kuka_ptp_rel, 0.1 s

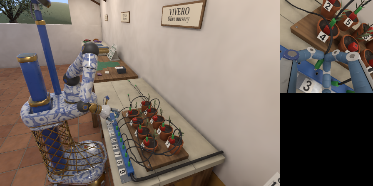R joints 55 41 -34 131 92 79 -74, 301 -326 99, 85 5 -53, 5 -100 -2, 2, tips 0 -14 133, 2 2 133, -9 6 132. Torso joints 524. Base. Camera 43 -1114 680, 42 79 -45, 89 -45 3

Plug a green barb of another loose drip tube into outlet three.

PTP_REL {A1 0.50, A2 1.00, A3 0.26, A4 -1.64, A5 0.03, A6 0.20, A7 0.63}
GRIP(0.0)
